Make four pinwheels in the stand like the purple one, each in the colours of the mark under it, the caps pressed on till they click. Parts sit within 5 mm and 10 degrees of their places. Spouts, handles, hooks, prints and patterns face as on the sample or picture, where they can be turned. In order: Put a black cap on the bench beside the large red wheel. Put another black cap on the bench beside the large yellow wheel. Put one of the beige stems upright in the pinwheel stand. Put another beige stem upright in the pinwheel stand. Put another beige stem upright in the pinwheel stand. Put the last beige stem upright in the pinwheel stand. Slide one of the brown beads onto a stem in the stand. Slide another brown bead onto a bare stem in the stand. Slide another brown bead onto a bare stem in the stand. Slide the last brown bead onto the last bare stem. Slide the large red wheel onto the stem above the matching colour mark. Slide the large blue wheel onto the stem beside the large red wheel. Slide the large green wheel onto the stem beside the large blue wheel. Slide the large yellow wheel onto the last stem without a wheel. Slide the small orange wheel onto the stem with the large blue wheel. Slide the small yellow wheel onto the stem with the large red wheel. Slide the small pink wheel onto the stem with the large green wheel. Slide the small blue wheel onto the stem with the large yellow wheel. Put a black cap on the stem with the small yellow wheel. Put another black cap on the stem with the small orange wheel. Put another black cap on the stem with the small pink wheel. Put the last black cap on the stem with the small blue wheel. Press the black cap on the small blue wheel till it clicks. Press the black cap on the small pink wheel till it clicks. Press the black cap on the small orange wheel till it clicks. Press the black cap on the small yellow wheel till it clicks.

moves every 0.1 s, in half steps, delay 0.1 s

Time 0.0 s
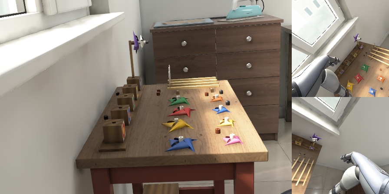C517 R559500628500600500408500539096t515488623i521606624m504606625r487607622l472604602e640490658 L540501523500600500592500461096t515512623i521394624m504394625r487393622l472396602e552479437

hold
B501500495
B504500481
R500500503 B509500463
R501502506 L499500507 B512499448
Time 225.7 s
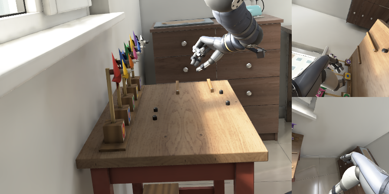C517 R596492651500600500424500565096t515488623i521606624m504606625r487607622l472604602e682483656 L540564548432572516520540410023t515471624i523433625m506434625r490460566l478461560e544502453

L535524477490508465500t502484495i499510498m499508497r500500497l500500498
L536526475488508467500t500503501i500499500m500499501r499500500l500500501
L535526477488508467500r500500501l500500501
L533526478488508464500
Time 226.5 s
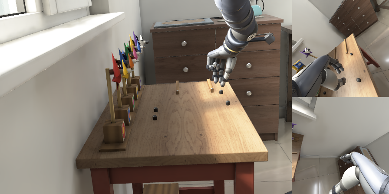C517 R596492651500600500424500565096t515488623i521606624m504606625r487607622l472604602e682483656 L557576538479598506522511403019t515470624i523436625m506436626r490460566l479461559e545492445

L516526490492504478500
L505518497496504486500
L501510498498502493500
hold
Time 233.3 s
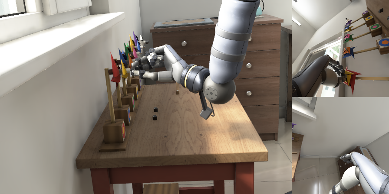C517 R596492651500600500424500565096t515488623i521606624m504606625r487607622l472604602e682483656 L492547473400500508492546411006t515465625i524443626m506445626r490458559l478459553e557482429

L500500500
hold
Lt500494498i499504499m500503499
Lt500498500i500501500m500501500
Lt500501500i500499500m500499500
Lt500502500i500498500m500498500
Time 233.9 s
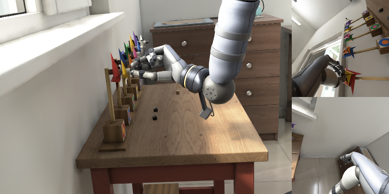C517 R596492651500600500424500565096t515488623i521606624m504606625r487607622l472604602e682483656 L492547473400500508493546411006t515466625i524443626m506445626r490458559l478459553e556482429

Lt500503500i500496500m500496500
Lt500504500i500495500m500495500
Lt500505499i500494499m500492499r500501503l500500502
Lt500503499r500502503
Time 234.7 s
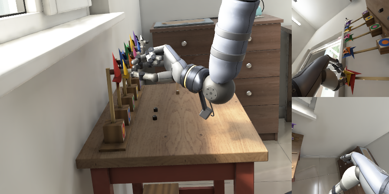C517 R596492651500600500424500565096t515488623i521606624m504606625r487607622l472604602e682483656 L492547473400500508493546411021t515471624i524435625m506435625r491461563l479461557e556482429

Li500501500l500500502
Lr500500502
L506500499
L528498497501500496500r500499501
L550500499503496487500
L555504509506492477500
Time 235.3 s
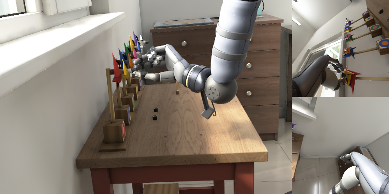C517 R596492651500600500424500565096t515488623i521606624m504606625r487607622l472604602e682483656 L494547473400501508493546412020t515471625i524436625m506435625r491460566l479461559e557481428

L546510520507492469500
L530516527507492467500
L516518531506490464500
L506520534506490464500
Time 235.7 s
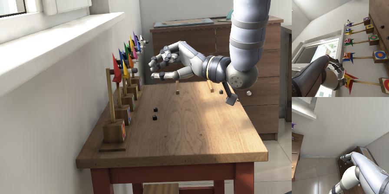C517 R596492651500600500424500565096t515488623i521606624m504606625r487607622l472604602e682483656 L504550476403522503509550414020t515471625i524436625m506435625r491460566l479461559e559476426

L505520535508490465500
L501520537508490465500
L496522536508490465500
L495522535508490465500
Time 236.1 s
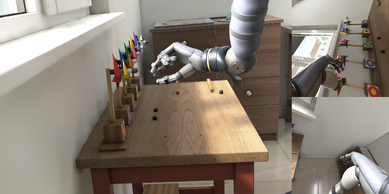C517 R596492651500600500424500565096t515488623i521606624m504606625r487607622l472604602e682483656 L505556484412548497530549418020t515471625i524436625m506435625r491460566l479461559e559474426

L494522536508490465500
L492522538508490465500
L491524536508490465500
L491524536508492465500
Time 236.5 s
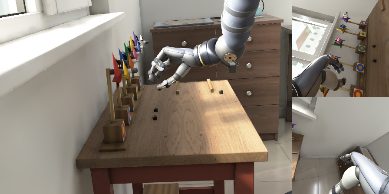C517 R596492651500600500424500565096t515488623i521606624m504606625r487607622l472604602e682483656 L505562492428569494548543424020t515471625i524436625m506435625r491460566l479461559e558475426

L489524535508490465500
L489526535507490467500
L489526535507490467500
L489526535506490464500
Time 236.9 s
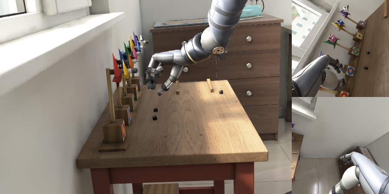C517 R596492651500600500424500565096t515488623i521606624m504606625r487607622l472604602e682483656 L503568500449586494564533430020t515471625i524436625m506435625r491460566l479461559e556478429

L489528535506490464500
L489530532508490465500
L490532528508490465500
L491532526507490467500
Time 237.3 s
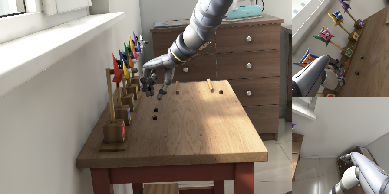C517 R596492651500600500424500565096t515488623i521606624m504606625r487607622l472604602e682483656 L502575508475597496576517437020t515471625i524436625m506435625r491460566l479461559e552483433

L492532522507490469500
L494530513505492478500
L498522506503496487500
L500512500502498494500
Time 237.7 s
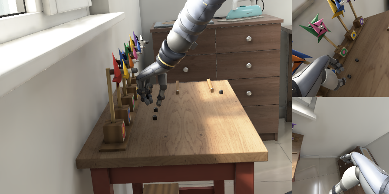C517 R596492651500600500424500565096t515488623i521606624m504606625r487607622l472604602e682483656 L501582512497600499582503443020t515471625i524436625m506435625r491460566l479461559e549487439

hold
hold
hold
hold
L500514500498500499500
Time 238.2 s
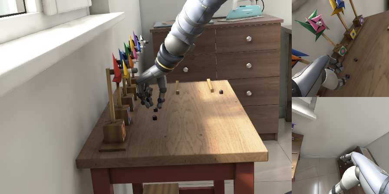C517 R596492651500600500424500565096t515488623i521606624m504606625r487607622l472604602e682483656 L501584513499600500582501443020t515471625i524436625m506435625r491460566l479461559e548488439

L499528502e491508514
L500534503
L500534503
L501530498
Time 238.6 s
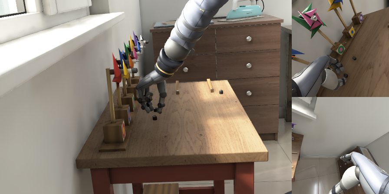C517 R596492651500600500424500565096t515488623i521606624m504606625r487607622l472604602e682483656 L501587513500600500582500443020t515471625i524436625m506435625r491460566l479461559e547490442

L501522498
L500510500
L500504500
hold
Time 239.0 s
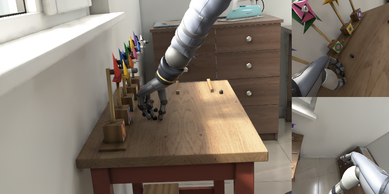C517 R596492651500600500424500565096t515488623i521606624m504606625r487607622l472604602e682483656 L501593513500600500582500443020t515471625i524436625m506435625r491460566l479461559e547493444

Lt500495500i500504500m500504500
Lt500494500i500505500m500505500
hold
Lt500493499i500505500m500505500
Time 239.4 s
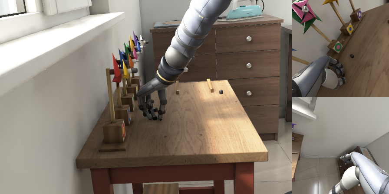C517 R596492651500600500424500565096t515488623i521606624m504606625r487607622l472604602e682483656 L501593513500600500582500443014t515468625i524440625m506439625r491460566l479461559e546493444

Lt500493499i500505500m500505500
Li500505500m500505500
Lt500498499i499501499m500501499
Lt501494498i499502499m500502499r499500499l500500499
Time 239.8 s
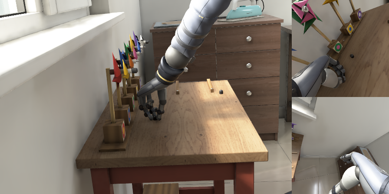C517 R596492651500600500424500565096t515488623i521606624m504606625r487607622l472604602e682483656 L501593513500600500582500443007t515466625i524444626m506443626r491460566l479461559e546493444

Lt501493498r500500497l500500497
Lm500502499
Li499503499r500500497
Lm500503499r500500497l501499498
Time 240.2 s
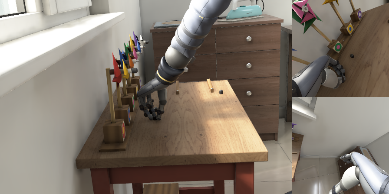C517 R596492651500600500424500565096t515488623i521606624m504606625r487607622l472604602e682483656 L501593513500600500582500443007t515465624i524443626m506443625r490460564l479461557e546493444

hold
L500498500
L501482498499500507500r500499498l500499498
L503462500498502519500
L507450498497504529500
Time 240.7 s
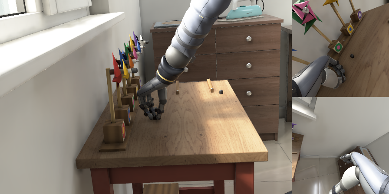C517 R596492651500600500424500565096t515488623i521606624m504606625r487607622l472604602e682483656 L501592513498600500582502443007t515465625i524443625m506443626r490460561l479460555e547492443

L509446495496506536500
L511450493497506539500
L509454495497506539500
L509460492498506537500
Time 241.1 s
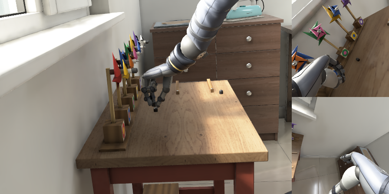C517 R596492651500600500424500565096t515488623i521606624m504606625r487607622l472604602e682483656 L501582512476597498578518440007t515465625i524443625m506443626r490459559l479459553e550489437

L509462492498506537500
L510464490497506539500
L510466490497506539500
L510468490497506539500
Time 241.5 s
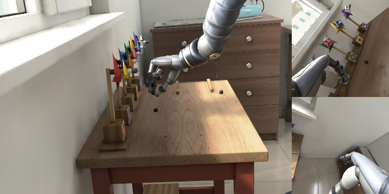C517 R596492651500600500424500565096t515488623i521606624m504606625r487607622l472604602e682483656 L502572510449586498567538437007t515465625i524443625m506443626r490459559l479459553e553488434

L510468490497506539500
L508470491498506537500
L508470491496506536500
L508472491495506537500t499494498m500503498
